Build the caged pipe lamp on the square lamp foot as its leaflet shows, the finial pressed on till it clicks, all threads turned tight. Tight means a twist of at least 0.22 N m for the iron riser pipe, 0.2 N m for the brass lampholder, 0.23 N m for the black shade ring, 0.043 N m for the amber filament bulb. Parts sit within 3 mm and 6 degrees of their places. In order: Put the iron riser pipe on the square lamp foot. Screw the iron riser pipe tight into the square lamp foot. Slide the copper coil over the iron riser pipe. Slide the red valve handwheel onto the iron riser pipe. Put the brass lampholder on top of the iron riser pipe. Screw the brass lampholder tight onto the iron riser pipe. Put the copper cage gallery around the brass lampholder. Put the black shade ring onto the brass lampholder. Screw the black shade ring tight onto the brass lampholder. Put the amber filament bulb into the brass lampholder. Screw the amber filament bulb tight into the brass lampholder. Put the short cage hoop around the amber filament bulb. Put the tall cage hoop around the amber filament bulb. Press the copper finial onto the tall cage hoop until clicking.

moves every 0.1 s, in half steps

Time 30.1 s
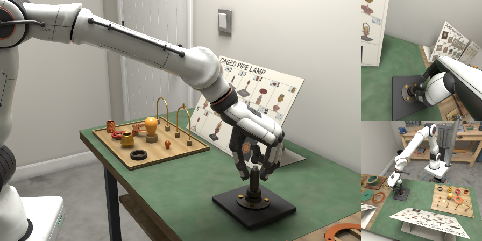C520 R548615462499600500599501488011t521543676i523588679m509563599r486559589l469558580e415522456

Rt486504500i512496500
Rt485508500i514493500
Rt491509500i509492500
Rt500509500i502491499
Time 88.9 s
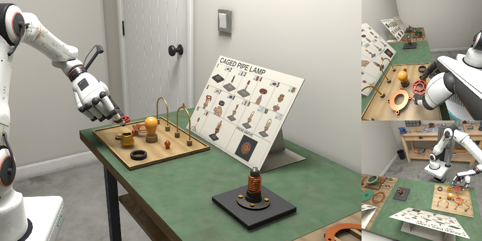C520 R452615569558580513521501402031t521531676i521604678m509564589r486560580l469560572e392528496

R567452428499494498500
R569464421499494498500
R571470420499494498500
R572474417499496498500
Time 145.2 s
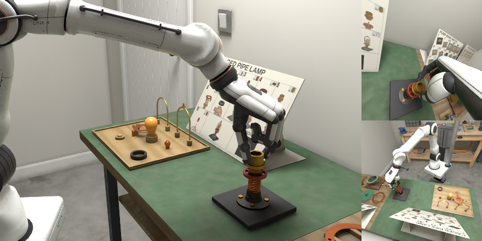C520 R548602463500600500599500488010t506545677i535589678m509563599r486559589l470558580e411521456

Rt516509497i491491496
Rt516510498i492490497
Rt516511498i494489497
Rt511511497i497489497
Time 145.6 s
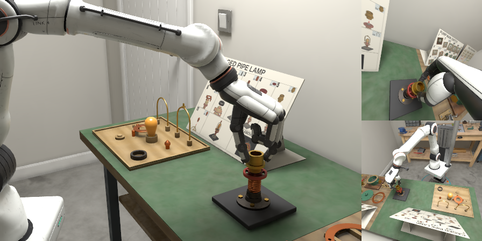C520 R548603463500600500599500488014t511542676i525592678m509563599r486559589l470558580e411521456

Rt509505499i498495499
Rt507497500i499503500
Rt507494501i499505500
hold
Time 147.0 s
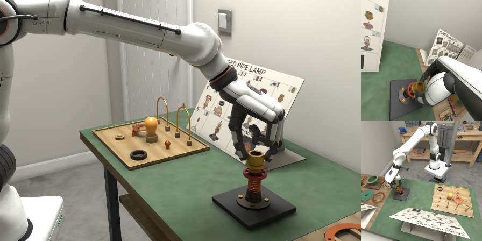C520 R547602463500600500599500487019t521538677i522595678m509561605r486557594l470556584e411521456

Rt500503499i500497499
Rt501515497i501487497m500500498r500500497l500500498
Rt502526493i503476493m500500495r500500496l501500496
Rt503530491i504471491r500500496
Rm500500495r500500496l501501496
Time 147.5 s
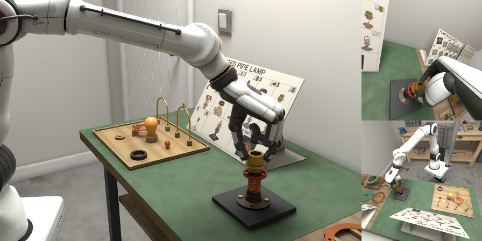C520 R547603463500600500599500487015t521541676i522593678m509562600r486557590l470556581e411521456

R499498498500504500500t503530491m500500496r500500496l501501496
R499498498500510500500i504472490m500500496r500500496
R497498499500512500500m500500496r500501496l500501497
R497498499500512500500m500500496r500501496l500501497
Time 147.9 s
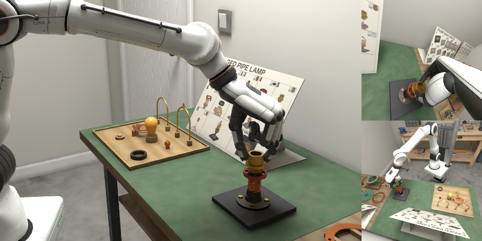C520 R547603463500600500598500481015t519541676i522593678m509562595r486557585l470557576e411521457

R499498498500512500500m500500496r500501496l500501497
R499498498500512500500t506530491m500501496r499501497l500501497
R498498497500512500500
R498498497500512500500t507530490i504473491m500502498r499502498l500501498
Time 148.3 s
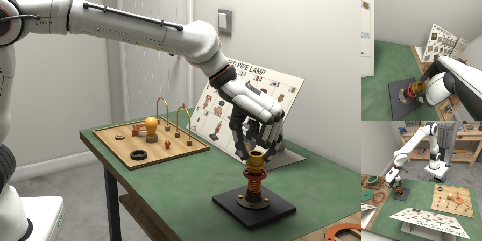C520 R548603463500600501596500473015t518541676i522593678m509563590r486558581l469558573e412522457

R498498497500512500500
R499498498499512498500
R499498498499512498500t509530490m500500499r500502499
R498498497498512501500
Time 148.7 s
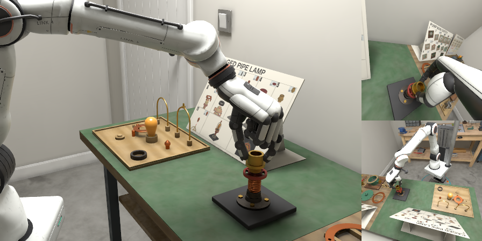C520 R548603463500600501594500465016t517541676i522592678m509564589r486560580l469559572e412522458

R498498497498512501500
R499498498500514500500
R497498499500512500500
Rt511530490
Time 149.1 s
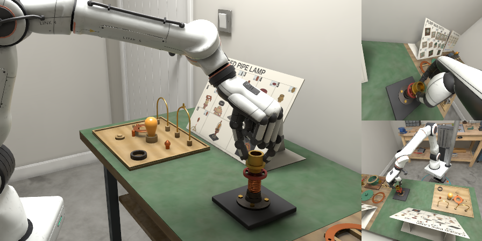C520 R548603463500600500591500458016t516541676i522592678m509564589r486561580l469559572e413522458

R498498497500506500500
R498498497500506500500t512530490
R498498497500506500500
hold
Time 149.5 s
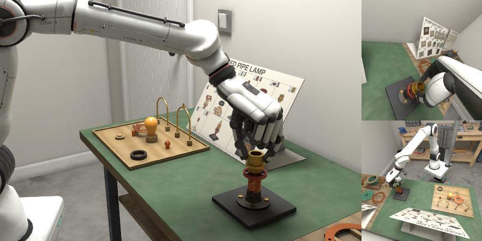C520 R547603463501600501590500455016t517541676i522592678m509564589r486561580l469559572e413522459

R499498498500506500500t513531490i503474491
hold
R497498499500506500500
R499498498500506500500
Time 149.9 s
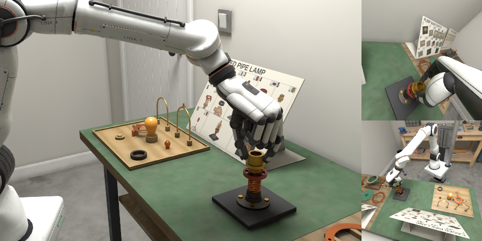C520 R547603463501600500588500453016t518541676i522592677m509564589r486561580l469559572e413522459

R499498498500506500500
R499498498500506500500
R499498498500508500500
R499498498500512500500t514531490
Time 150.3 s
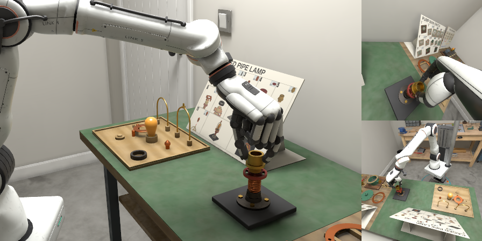C520 R547603463501600501586500450016t518541676i522592677m509564589r486561580l469559572e414522459

R497498499498514501500
R499498498498514501500
R499498498500514500500
R499498498500514500500
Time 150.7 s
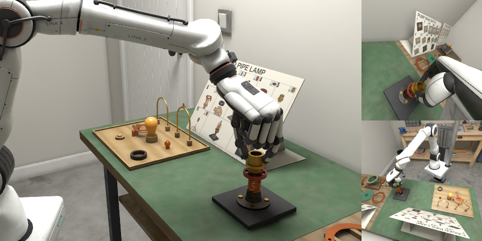C520 R547603463500600500582500442016t519541676i522592677m509564589r486561580l469559572e415523460

R498498501500514500500
R498498501500514500500
R499498498500514500500
R499498498500514500500
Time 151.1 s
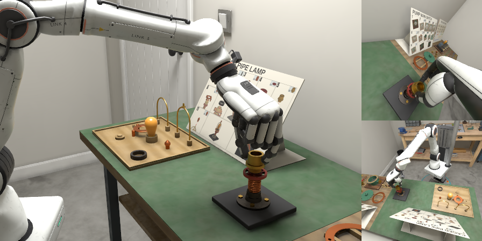C520 R547603463500600500576500435016t519540676i522592677m509564589r486561580l469559572e417523461

R499498498500514500500
R499498498500514500500
R499498498498514501500t514532490i503475492
R499498498498514501500
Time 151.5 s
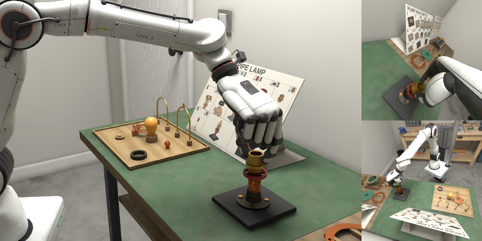C520 R547603463500600500571500430016t519540676i522592677m509564589r486561580l469559572e419524462

R499498498500512500500
R500498500500508500500
R501498502500506500500
R501498502500506500500
